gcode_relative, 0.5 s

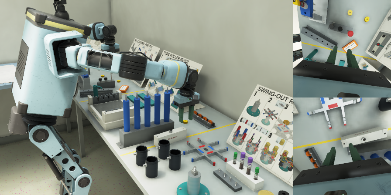R 483 -501 901, 0 -1 -100, -100 -1 0, 42. L 419 267 993, -1 1 -100, 100 1 -1, 30. Base. Camera -254 -1491 1508, 44 82 -38, 88 -47 0

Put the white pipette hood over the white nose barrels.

T1 G91 G1 X-56.4 Y-0.1 Z-7.3 A0.2 B0.1 C-19.9 S42.3
